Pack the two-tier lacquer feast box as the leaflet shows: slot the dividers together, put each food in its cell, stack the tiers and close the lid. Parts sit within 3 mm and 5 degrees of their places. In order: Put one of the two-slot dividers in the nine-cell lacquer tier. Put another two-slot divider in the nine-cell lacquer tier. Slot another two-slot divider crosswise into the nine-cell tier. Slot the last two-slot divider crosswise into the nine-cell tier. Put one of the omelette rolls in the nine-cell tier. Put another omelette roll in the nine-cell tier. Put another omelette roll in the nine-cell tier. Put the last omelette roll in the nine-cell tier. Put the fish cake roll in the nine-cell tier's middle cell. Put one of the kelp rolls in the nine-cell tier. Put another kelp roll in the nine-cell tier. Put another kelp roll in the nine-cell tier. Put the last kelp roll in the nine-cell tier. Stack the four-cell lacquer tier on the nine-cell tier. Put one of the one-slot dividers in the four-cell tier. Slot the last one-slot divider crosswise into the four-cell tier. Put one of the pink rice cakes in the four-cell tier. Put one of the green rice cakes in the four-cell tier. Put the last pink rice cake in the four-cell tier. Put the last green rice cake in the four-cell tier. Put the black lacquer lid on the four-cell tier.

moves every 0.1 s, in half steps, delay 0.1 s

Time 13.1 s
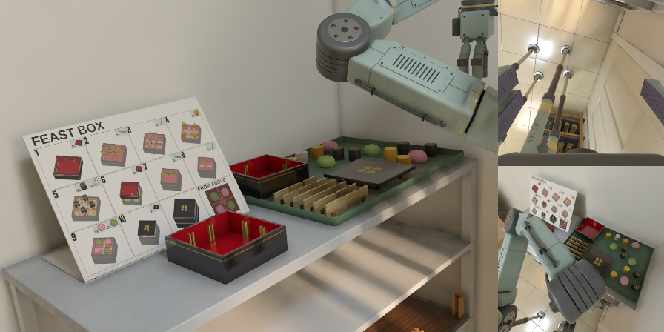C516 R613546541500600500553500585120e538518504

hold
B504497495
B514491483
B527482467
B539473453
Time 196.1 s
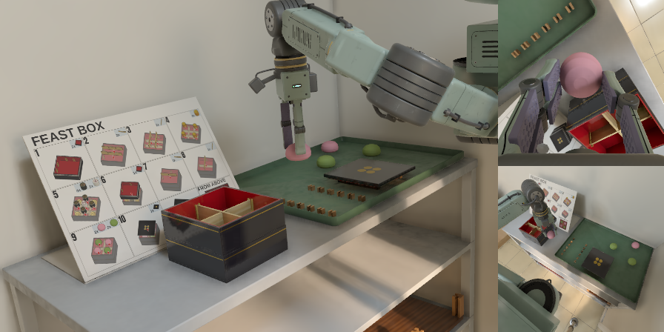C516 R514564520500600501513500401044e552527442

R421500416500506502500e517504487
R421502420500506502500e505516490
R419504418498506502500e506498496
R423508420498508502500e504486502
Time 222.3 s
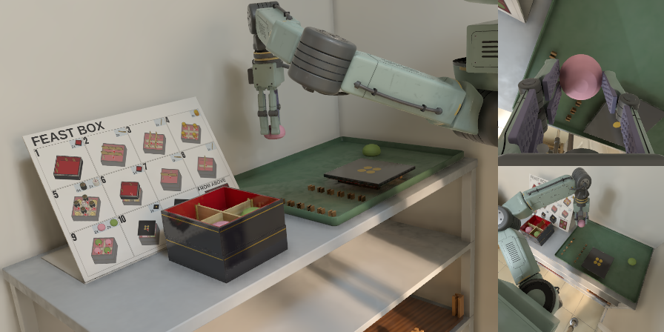C516 R504564570499600502530499596045e527521483

R452500400498486498500e525510434
R451500398498486498500e527508436
R451500398498486500500e527508442
R452500400500486500500e528510446
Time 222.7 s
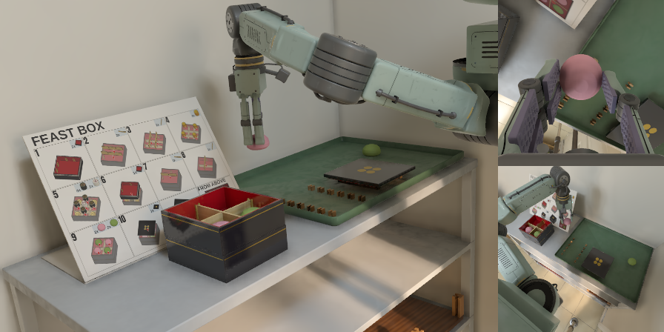C516 R494564548500600501519499598045e532523469

R452504400500486500500e532500451
R450508400500484500500e532496455
R452512402498484500500e525504462
R459520415498488500500e517518466
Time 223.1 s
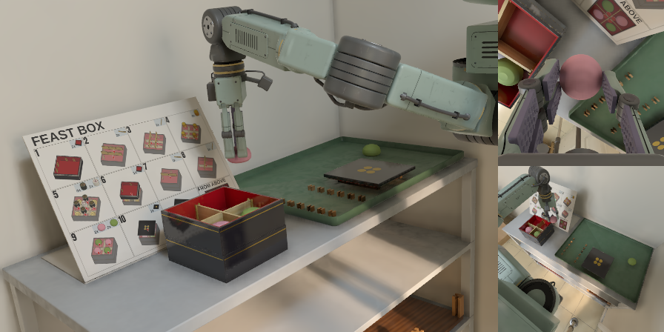C516 R484565527500600501509499600045e539523458

R466530431498490500500e514518473
R478534456500492500500
R488532475500494500500
R495520490
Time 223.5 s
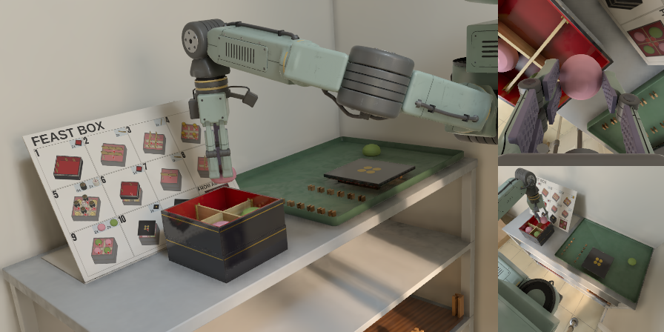C516 R477570512500600501501499600045e542527452

R498508496
hold
hold
R502518500498498500500
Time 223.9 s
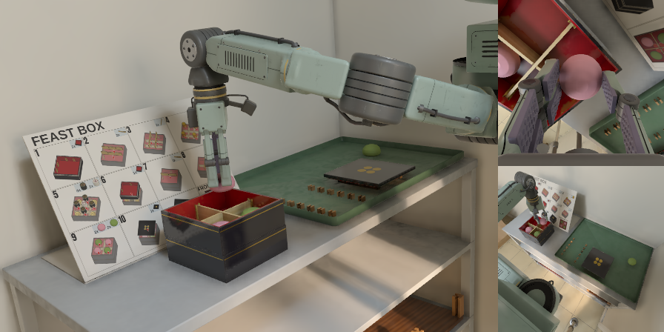C516 R476573511500600501499499600045e542529451

R502536498
R502550498
R500552498e501522490
R500546500e501518492
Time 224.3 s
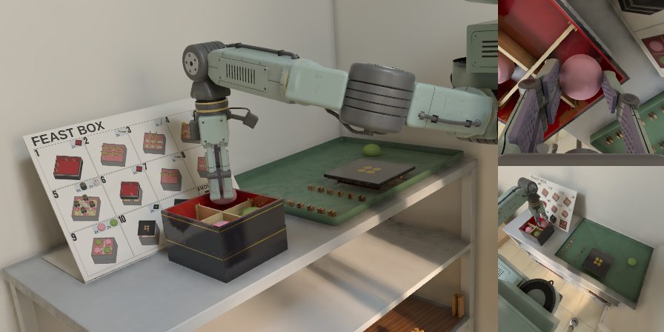C516 R476581511500600500499500600045e542532450

R500534500500500500504e500512496
R500518500
R500504500
R500492500
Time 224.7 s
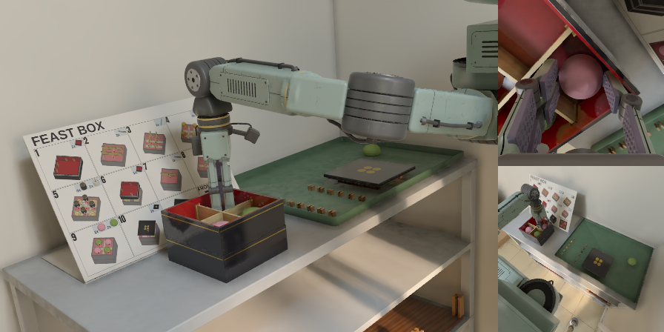C516 R476587511500600500499500600049e542535449

R500484500500500500484
R500486500
hold
hold
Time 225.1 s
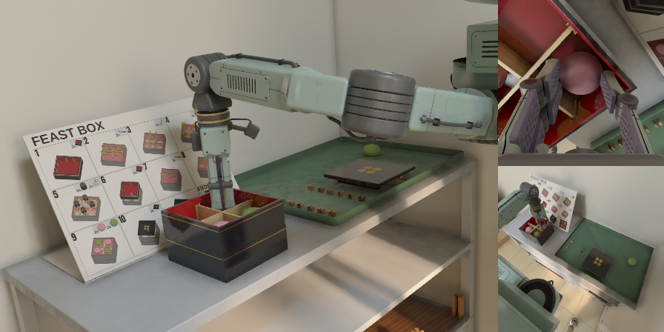C516 R476584511500600500499500600039e542534449

hold
hold
R500502498
R499502492
R499502486500500500503
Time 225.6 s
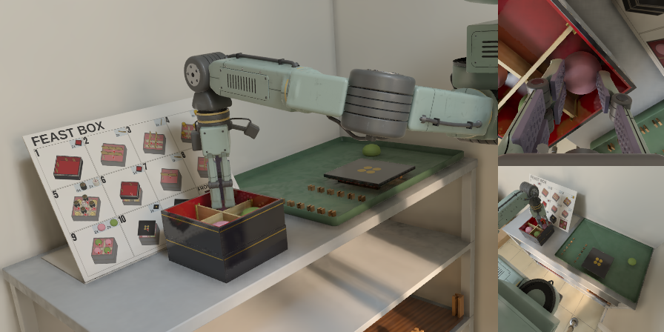C516 R476584511500600500499500600034e542534449

R499502488
hold
hold
hold
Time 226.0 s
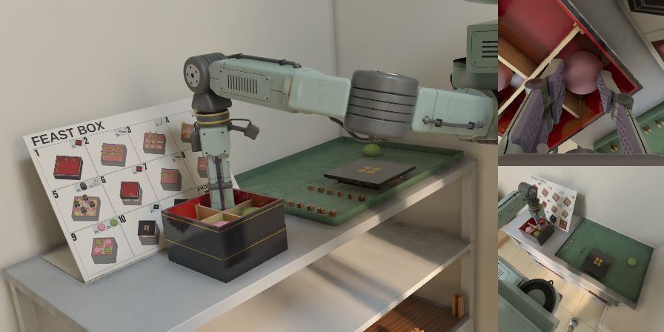C516 R476584509500600500499500600037e542534448

hold
R500490498
R500478498
R500468498
R502462504500500500523
